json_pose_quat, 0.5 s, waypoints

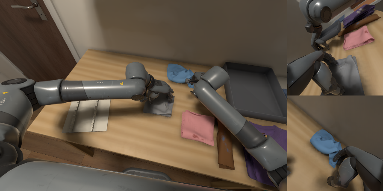R 591 -197 29, 1 -1 -100, 100 -8 1, 50, tips 17 14 123, 27 80 125, 6 80 124, -16 80 121. L 481 -21 38, 1 -3 -100, -40 92 -3, 72, tips 17 -2 123, 28 -91 125, 6 -91 125, -17 -91 121. Base. Head 8 55. Camera 122 10 580, 57 8 -82, 14 -99 0
{"right": {"position": [0.591, -0.197, 0.029], "rotation": [0.006, 0.734, 0.679, 0.002], "gripper": 0.050, "thumb": [0.017, 0.014, 0.123], "index": [0.027, 0.080, 0.125], "middle": [0.006, 0.080, 0.124], "ring": [-0.016, 0.080, 0.121]}, "left": {"position": [0.481, -0.021, 0.038], "rotation": [0.000, -0.202, 0.979, -0.013], "gripper": 0.072, "thumb": [0.017, -0.002, 0.123], "index": [0.028, -0.091, 0.125], "middle": [0.006, -0.091, 0.125], "ring": [-0.017, -0.091, 0.121]}, "base": [0.000, 0.000, 0.000], "head": [0.139, 0.961]}

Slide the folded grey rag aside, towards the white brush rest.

{"right": {"position": [0.591, -0.197, 0.023], "rotation": [0.003, 0.735, 0.678, -0.001], "thumb": [0.017, 0.014, 0.124], "index": [0.027, 0.079, 0.124], "ring": [-0.016, 0.081, 0.121]}, "left": {"position": [0.481, -0.022, 0.033], "rotation": [0.000, -0.202, 0.979, -0.014], "gripper": 0.071}}
